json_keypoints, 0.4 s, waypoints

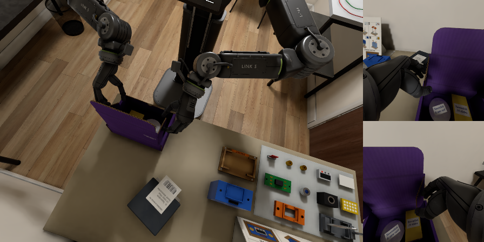R 611 -74 166, 31 53 -79, 87 -50 1, 32, tips 11 16 104, 16 60 103, 3 61 105, -10 60 102, -23 62 92. L 608 91 166, 35 -55 -75, -85 -53 0, 31, tips 11 -18 104, 18 -63 103, 4 -59 105, -10 -56 102, -23 -58 92. Base. Camera 796 167 653, -40 -6 -92, -38 92 10
{"right": {"points": [573.9, -137.3, 260.6, 588.6, -61.0, 165.6, 633.7, -87.0, 165.9], "thumb": [10.8, 16.0, 103.6], "index": [16.2, 60.2, 103.5], "middle": [3.4, 61.2, 105.0], "ring": [-10.4, 60.2, 102.0], "little": [-23.5, 61.6, 92.4]}, "left": {"points": [565.3, 157.1, 256.3, 586.0, 77.0, 165.7, 629.0, 104.2, 165.8], "thumb": [11.5, -17.9, 103.7], "index": [17.8, -63.3, 103.2], "middle": [3.6, -59.4, 105.2], "ring": [-10.0, -56.4, 102.1], "little": [-23.2, -58.1, 92.2]}, "base": [0.0, 0.0, 0.000]}

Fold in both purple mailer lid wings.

{"right": {"points": [600.0, -186.2, 260.7, 583.3, -106.8, 165.7, 650.8, -122.9, 165.7], "thumb": [12.2, 8.5, 104.5], "index": [20.5, 73.4, 103.9], "middle": [3.4, 69.1, 105.0], "ring": [-10.5, 69.0, 102.0], "little": [-23.0, 70.5, 91.4]}, "left": {"points": [593.4, 201.6, 256.5, 580.8, 116.5, 165.7, 648.5, 135.4, 165.8], "thumb": [12.5, -9.3, 104.6], "index": [17.0, -72.5, 103.6], "middle": [3.7, -69.6, 105.2], "ring": [-10.0, -69.6, 102.2], "little": [-23.4, -71.4, 91.5]}, "base": [-0.4, -0.4, 0.000]}
